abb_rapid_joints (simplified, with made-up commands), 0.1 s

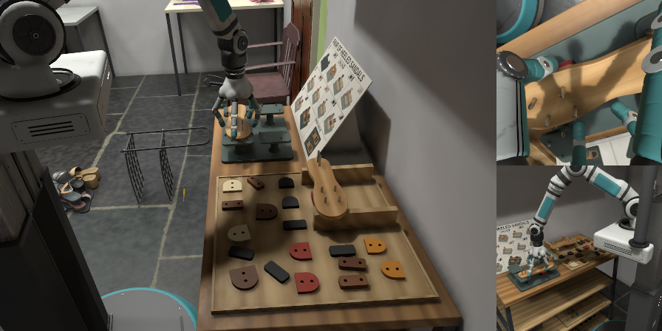R joints -34 51 101 0 28 35, 500 294 886, 0 0 -100, 100 -1 0, 86, tips 0 -51 147, 108 -35 134, 30 41 147, -30 42 147, -112 -36 130. Torso joints 815. Base. Camera 297 -762 1442, 17 81 -56, 97 -24 -4
MoveAbsJ [-33.7,50.8,100.6,-0.3,28.4,34.6], v10, fine, tool0;
g_MoveTo 86.0;
Set_thumb [0.0,-50.9,146.7];
Set_index [107.7,-34.8,134.0];
Set_middle [29.7,41.1,146.9];
Set_ring [-30.2,41.7,146.7];
Set_little [-112.2,-36.3,129.8];
Set_torso [815.1];
Set_base [0.0,0.0,0.0];

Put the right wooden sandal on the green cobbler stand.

MoveAbsJ [-31.5,47.1,102.8,-0.3,30.1,24.7], v200, fine, tool0;
g_MoveTo 89.7;
Set_thumb [0.0,-52.9,146.8];
Set_index [111.6,-36.2,130.6];
Set_middle [30.7,42.6,146.9];
Set_ring [-31.2,42.7,146.7];
Set_little [-113.1,-36.3,128.9];
Set_base [-0.2,0.1,0.0];
